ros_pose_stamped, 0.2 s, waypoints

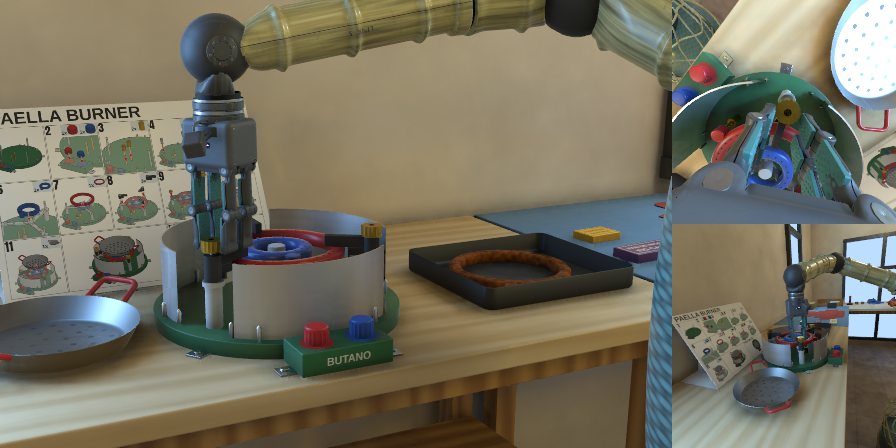R 728 215 116, -1 -1 -100, 94 35 -1, 32. Base. Camera -290 748 406, 80 -55 -24, -57 -82 0
pose: {position: {x: 0.7282, y: 0.2147, z: 0.1165}, orientation: {x: -0.569, y: -0.823, z: 0.004, w: 0.001}}
gripper: {position: 0.0315}
base: {forward: 0.0000, left: 0.0000, turn_left: 0.000}

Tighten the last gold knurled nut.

pose: {position: {x: 0.7226, y: 0.2381, z: 0.1163}, orientation: {x: -0.570, y: -0.822, z: 0.001, w: 0.001}}
gripper: {position: 0.0306}
base: {forward: 0.0001, left: 0.0000, turn_left: 0.001}
